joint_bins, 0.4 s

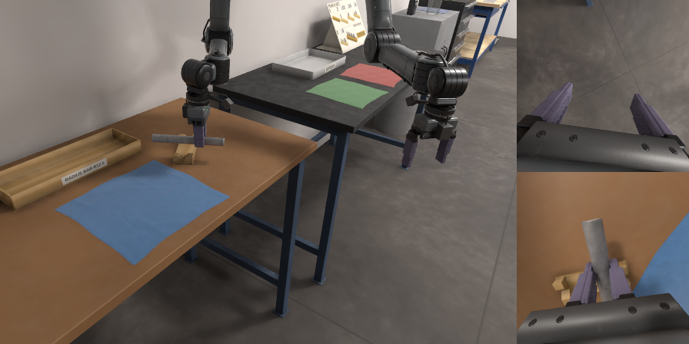R joints -23 -3 12 117 42 -94 55, 258 -358 942, 0 1 -100, 95 -33 0, 24. L joints 28 -3 -5 68 -1 -96 7, 585 185 999, 0 0 -100, 0 100 0, 94. Torso joints 641. Camera 1323 -497 1489, -81 25 -52, 27 96 4

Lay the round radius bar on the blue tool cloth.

142 137 131 121 116 118 114 1 128 128 128 128 128 128 128 255 128
